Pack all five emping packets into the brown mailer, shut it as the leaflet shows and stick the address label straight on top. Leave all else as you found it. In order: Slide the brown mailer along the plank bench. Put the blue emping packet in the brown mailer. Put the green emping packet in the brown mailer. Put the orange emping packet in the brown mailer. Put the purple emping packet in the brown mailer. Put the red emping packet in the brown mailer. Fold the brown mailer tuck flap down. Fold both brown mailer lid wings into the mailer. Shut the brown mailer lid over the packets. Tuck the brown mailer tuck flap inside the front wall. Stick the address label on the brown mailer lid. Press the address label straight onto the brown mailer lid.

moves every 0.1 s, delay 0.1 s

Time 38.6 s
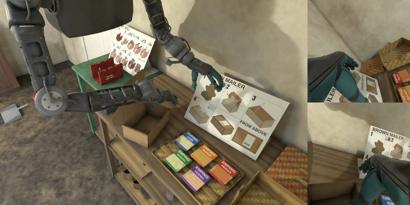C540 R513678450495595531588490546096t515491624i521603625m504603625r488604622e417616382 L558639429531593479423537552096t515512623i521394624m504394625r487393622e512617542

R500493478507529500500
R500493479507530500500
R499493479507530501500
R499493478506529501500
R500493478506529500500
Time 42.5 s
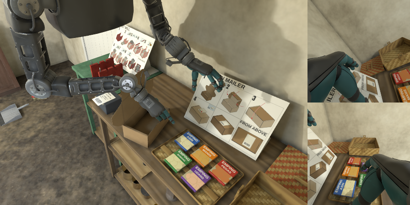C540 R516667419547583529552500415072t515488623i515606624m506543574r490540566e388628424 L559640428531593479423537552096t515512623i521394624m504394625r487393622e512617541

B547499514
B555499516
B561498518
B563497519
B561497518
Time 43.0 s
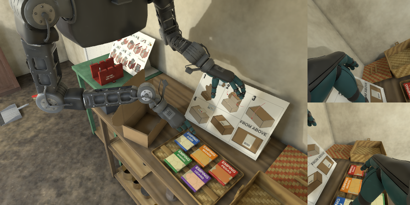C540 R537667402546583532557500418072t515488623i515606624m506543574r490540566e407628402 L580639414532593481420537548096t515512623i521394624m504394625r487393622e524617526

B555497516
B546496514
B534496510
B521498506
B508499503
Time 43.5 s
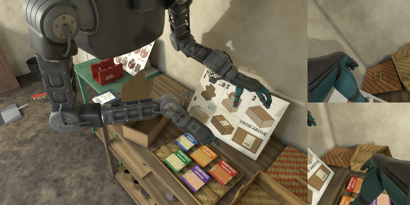C540 R556666386544583534561500421072t515488623i515606624m506543574r490540566e428628378 L598639401533593483418537544096t515512623i521394624m504394625r487393622e538617509

hold
R498500500
hold
hold
hold
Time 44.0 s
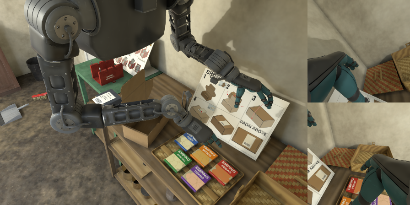C540 R556666386544583534561500421072t515488623i515606624m506543574r490540566e429628377 L598639401533593483418537543096t515512623i521394624m504394625r487393622e539617508

hold
hold
hold
R497507507t500503501i500497501e499500496
R494516515e497500495
R490526523e495499504
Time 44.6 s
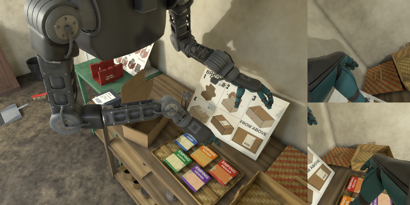C540 R555669388544583534561500421070t515489623i515604624m506543574r490540566e429628376 L598639401533593483418537543096t515512623i521394624m504394625r487393622e539617508

R488531529e493498516
R486535533e493498522
R486536533
R486535533
R487533532
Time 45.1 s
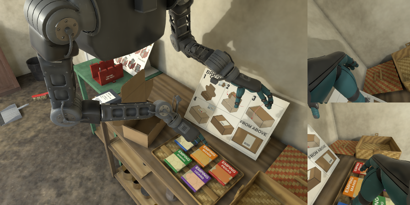C540 R549686404544583534561500421067t515491624i516603625m506543574r490540566e426627384 L598639401533593483418537543096t515512623i521394624m504394625r487393622e539617508

R489527525500499500500
R492519517
R496510508
R499503503
hold
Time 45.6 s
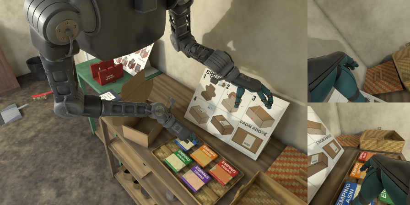C540 R545696414544583534562500421067t515491624i516603625m506543574r490540566e426626392 L598639401533593483418537543096t515512623i521394624m504394625r487393622e539617508

hold
R499507501
R499515503500499500500
R499522503e509502498
R499524502500499500500
R499522501
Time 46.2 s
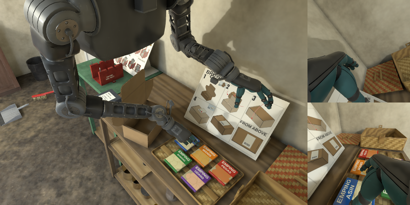C540 R544702415544583535562500422067t515491624i516603625m506543574r490540566e428626392 L598639401533593483418537543096t515512623i521394624m504394625r487393622e539617508

R499517501
R499510500i499499500
R498508499
Ri497494502
Ri496493502
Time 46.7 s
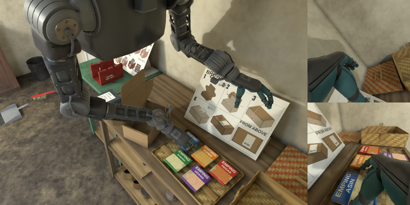C540 R544707415545583534563498422070t515491624i519608623m506543574r490540566e431627393 L598639401533593483418537543096t515512623i521394624m504394625r487393622e539617508

Ri496492502
Rt499508501i495491503
R498504499i496487502
R498502499i497487502
R497502500t500504500i497488501
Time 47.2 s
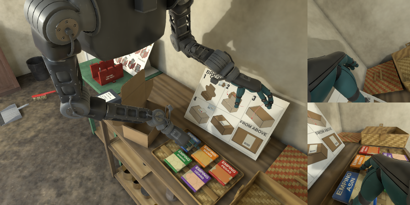C540 R545707415545583534563498422062t515496625i518605624m506543574r490540566e431627393 L598639401533593483418537543096t515512623i521394624m504394625r487393622e539617508

Rt500503500i497497500
Ri497498499
Ri497493500
hold
Ri497494501
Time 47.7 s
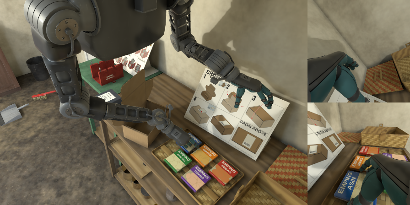C540 R545707415545583534563498422056t515501625i518601624m506543574r490540566e431627393 L598639401533593483418537543096t515512623i521394624m504394625r487393622e539617508

Rt500502500i498493502
R497503500t500499501i497496502
R497502500t500493500i497499501
R498501500t500490499i497502500
R498498500t501492498i498502499
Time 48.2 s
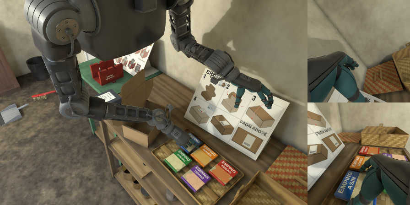C540 R544706415544583535563499422058t515499625i517601625m506543574r490540566e430627392 L598639401533593483418537543096t515512623i521394624m504394625r487393622e539617508

R499489500t500495499i498501499
R499479500
R500474500i500503499
R500475500
R500485500
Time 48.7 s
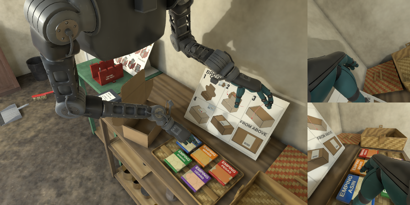C540 R544699415543583535563500422066t515490624i515599626m506543574r490540566e427626392 L598639401533593483418537543096t515512623i521394624m504394625r487393622e539617508

R500495501
hold
hold
R502507497
R504516495e509502496
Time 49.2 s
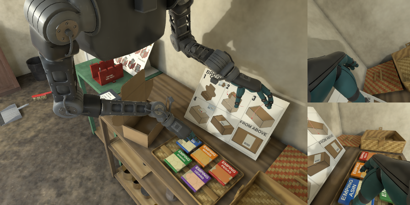C540 R544695415543583535563500422066t515490624i515600625m506543574r490540566e425626392 L598639401533593483418537543096t515512623i521394624m504394625r487393622e539617508

R504523494500501500500e513503497
R504525495
R502523497
R501518499
R500511500
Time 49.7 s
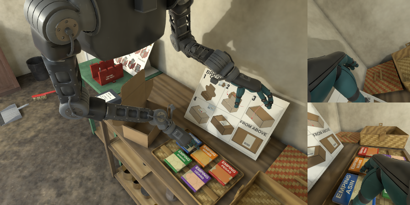C540 R546706413544583535562500422066t515490624i515600625m506543574r490540566e431627392 L598639401533593483418537543096t515512623i521394624m504394625r487393622e539617508

Ri498502499
hold
hold
R497504500t500507501i496495501
R497502500i496489501
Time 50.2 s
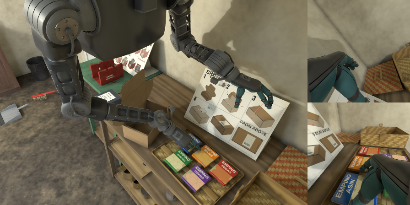C540 R546707413545582534562498422068t515490624i518604625m506543574r490540566e432627392 L598639401533593483418537543096t515512623i521394624m504394625r487393622e539617508

R497502500
Rt500504500
Rt500503500
Rt500503500i498493501
Rt500501500i498494501
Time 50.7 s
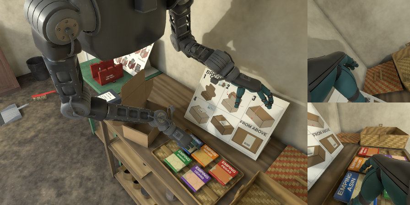C540 R546706413545583534562498422057t515499625i517599625m506543574r490540566e432627392 L598639401533593483418537543096t515512623i521394624m504394625r487393622e539617508

Rt500507501i498488502m501500499r500500498
Rt500510501i498484502m501500497r500500497
R497504500t500506501i498488502m500500498r500500498
R497503501t500494500i498498501m500500501r500500501
R497502501t500488499i498506499
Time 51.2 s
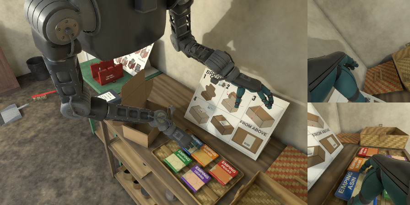C540 R546706412545583534562498422050t515504625i517596626m506543572r490540564e432627392 L598639401533593483418537543096t515512623i521394624m504394625r487393622e539617508

R497500501t500487498i498507498
R498491500i497507498
R499481500
R500475501i499501500
R500474501i501498501
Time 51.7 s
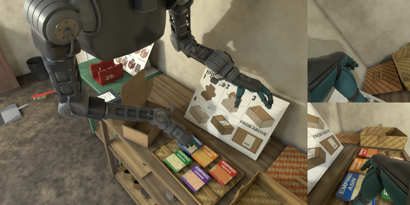C540 R546702413544583535562500422068t515491624i514605624m506543574r490540566e429626392 L598639401533593483418537543096t515512623i521394624m504394625r487393622e539617508

R500482500
hold
hold
hold
R502507497500501500500e505501497
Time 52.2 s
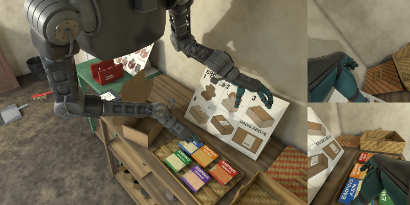C540 R545695413544583535562500422067t515490624i515603625m506543574r490540566e426626392 L598639401533593483418537543096t515512623i521394624m504394625r487393622e539617508

R504516495
R505523493500501500500
R504526494
R503524496
R502518499
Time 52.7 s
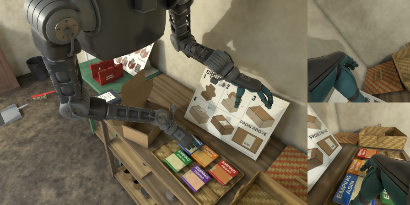C540 R547704410544583534561500421067t515490624i515603625m506543574r490540566e431627391 L598639401533593483418537543096t515512623i521394624m504394625r487393622e539617508

R500510500
Ri498498500
hold
Ri496496501
R497506500
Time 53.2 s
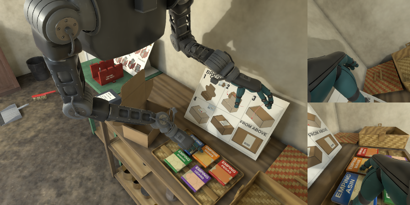C540 R548707410545583533561498421068t515490624i518604624m506543574r490540566e434627392 L598639401533593483418537543096t515512623i521394624m504394625r487393622e539617508

Rt500508501i496493501
R497504500i497488501
R497502500i497489501
Rt500499500i497489501
Rt500502501i497492502
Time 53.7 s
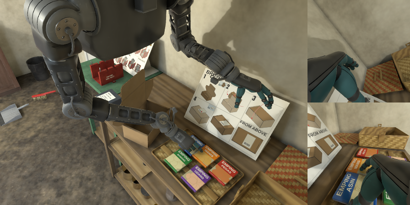C540 R548707410545583533561498421062t515496624i518602624m506543574r490540566e433627392 L598639401533593483418537543096t515512623i521394624m504394625r487393622e539617508

Rt500508501i498487503m500500499r500500499
Rt500516501i498480503m500500497r500500497
Rt500520501i498475502
Rt500518501i498477502m500500497r500500497
Rt500509501i498487501m500500497r500500497
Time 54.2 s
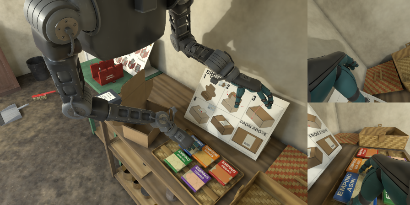C540 R548706410545583533561498421055t515500625i518596626m506543571r490540563e433627392 L598639401533593483418537543096t515512623i521394624m504394625r487393622e539617508

Rt499504500i498495500m500500497
R496505501t498502500i498495500m500500497r500501498
R496495501t498504500i498493500m500501498
R495484501500498502500t498506500i498491500m500501498r500501498
R491471505498491501500t499493499i499506499m500500506r500500506e481501481
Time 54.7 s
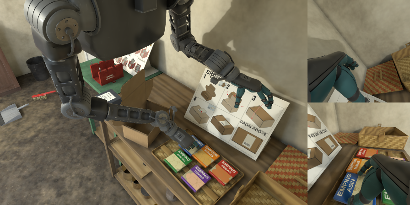C540 R547704410544583534561500421040t516509626i516584626m506544567r490541560e432627392 L598639401533593483418537543096t515512623i521394624m504394625r487393622e539617508

R485468508497483500500m500499508r500499506
R479475511496476500500m500500507
R476482514496472500500r500500502
R476486514496471500500
R476487514496471500500e504494441
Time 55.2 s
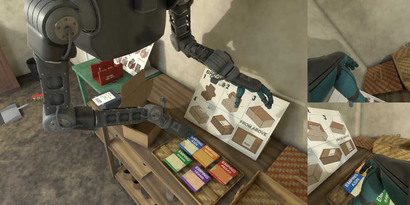C540 R537691416529586542586495449051t515501625i515592625m506544574r490540566e422627375 L598639401533593483418537543096t515512623i521394624m504394625r487393622e539617508

R476487514496471500500e511491442
R476488514495471500500e517489445
R475489515495471500500e522488450
R476490515496472500500e527487455
R475492515496472500500
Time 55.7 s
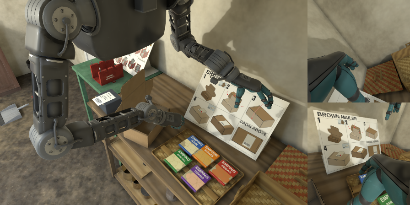C540 R523685424507590544600492500052t515501625i515592625m506544574r490541566e428622346 L598639401533593483418537543096t515512623i521394624m504394625r487393622e539617508

R475494516496471500500
R475496517496471501500
R476498517495471501500
R475500518495471500500
R474502519496471500500
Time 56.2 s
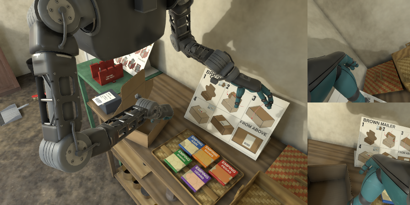C540 R509683432486593534586494550052t515501625i515592625m506544574r490541566e446615330 L598639401533593483418537543096t515512623i521394624m504394625r487393622e539617508

R474503519496471500500e556483496
R476502517495473500500
R481502514496478501500
R486502510497484501500
R494501505499492500500
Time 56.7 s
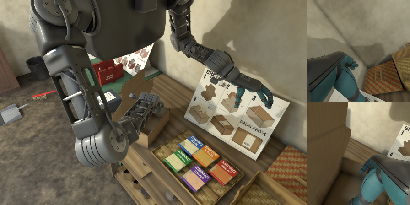C540 R496684440474595518555499584052t515501625i515592625m506544574r490541566e470608328 L598639401533593483418537543096t515512623i521394624m504394625r487393622e539617508

R498500502
hold
hold
R506499497501506500500t500492500i500508500
R512499492502514500500t500490499i500511499
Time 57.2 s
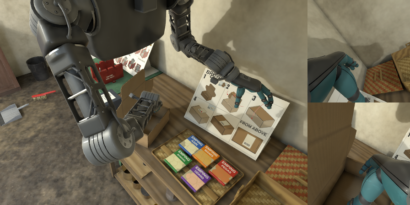C540 R495684441474595516552499585052t515501625i515592626m506544574r490541566e474606329 L598639401533593483418537543096t515512623i521394624m504394625r487393622e539617508

R518499487504521501500
R522499485505526500500t500496499
R524499484505528500500
R523500484505529500500
R525501484505530500500
